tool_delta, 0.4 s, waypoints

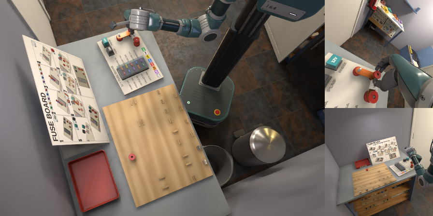R -65 982 705, 0 100 1, -29 -1 96, 25, tips 15 27 124, 24 67 125, 6 68 125, -10 42 56, -22 41 51. Base. Camera 1045, 8 95 31, 100 -8 0

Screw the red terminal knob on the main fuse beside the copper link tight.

R498500499500501403513t500494500i500507500m501506500r500499508l500498505 B500500500
